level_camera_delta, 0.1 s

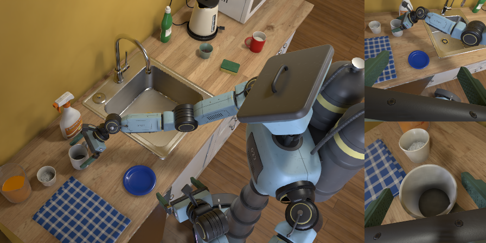R -297 1478 788, -69 61 -39, -49 1 87, 110. L 91 1113 488, -40 56 72, 88 2 48, 110. Camera 1733, 8 83 55, 100 -10 0

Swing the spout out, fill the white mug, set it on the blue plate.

R500500500500500500499 L500500500
